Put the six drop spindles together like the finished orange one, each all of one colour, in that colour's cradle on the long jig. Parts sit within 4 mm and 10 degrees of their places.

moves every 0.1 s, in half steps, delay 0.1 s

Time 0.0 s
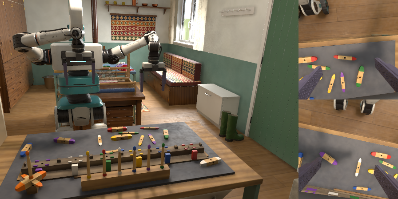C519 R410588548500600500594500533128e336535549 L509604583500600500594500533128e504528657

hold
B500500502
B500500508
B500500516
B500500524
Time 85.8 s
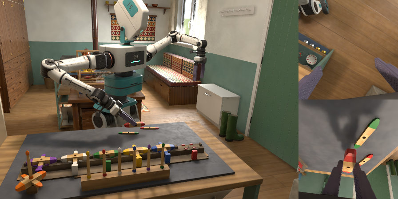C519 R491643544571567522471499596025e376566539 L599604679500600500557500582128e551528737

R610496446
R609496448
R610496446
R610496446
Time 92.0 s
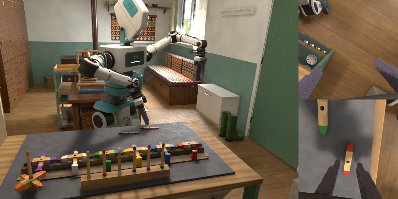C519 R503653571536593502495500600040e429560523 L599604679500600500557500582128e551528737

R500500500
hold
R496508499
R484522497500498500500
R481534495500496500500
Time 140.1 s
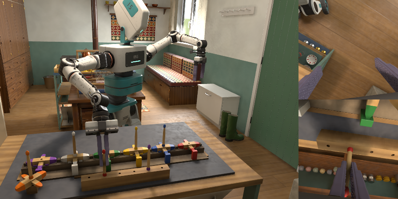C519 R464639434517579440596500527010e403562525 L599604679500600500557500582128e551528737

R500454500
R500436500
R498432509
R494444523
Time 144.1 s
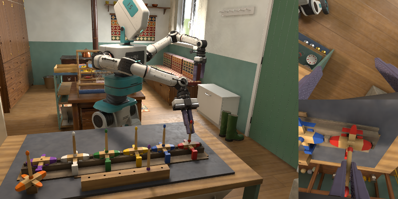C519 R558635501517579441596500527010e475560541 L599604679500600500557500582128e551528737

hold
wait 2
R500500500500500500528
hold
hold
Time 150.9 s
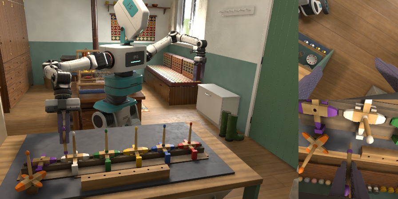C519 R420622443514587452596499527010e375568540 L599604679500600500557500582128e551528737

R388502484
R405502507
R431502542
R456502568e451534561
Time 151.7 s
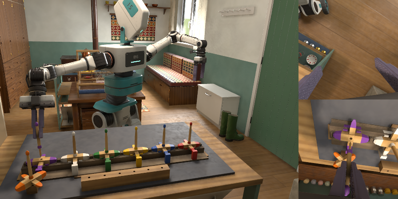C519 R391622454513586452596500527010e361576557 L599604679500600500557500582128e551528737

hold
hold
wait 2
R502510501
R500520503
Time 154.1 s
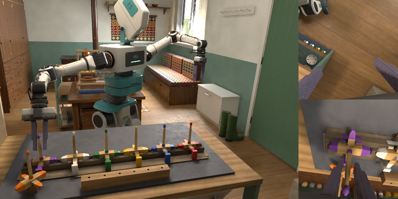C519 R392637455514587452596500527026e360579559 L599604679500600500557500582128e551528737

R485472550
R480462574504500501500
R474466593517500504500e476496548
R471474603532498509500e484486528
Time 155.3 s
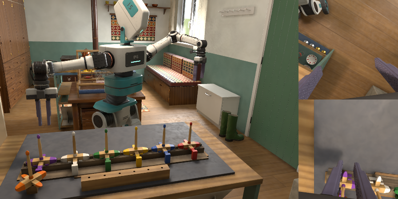C519 R381625492505598483596500527026e352573573 L599604679500600500557500582128e551528737

hold
hold
hold
hold
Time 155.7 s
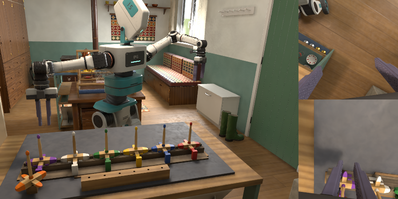C519 R381625492505598483596500527026e352573573 L599604679500600500557500582128e551528737

hold
hold
hold
hold
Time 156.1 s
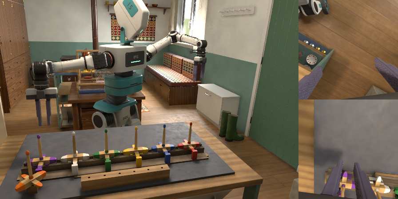C519 R381625492504598483596500527026e352573573 L599604679500600500557500582128e551528737

done
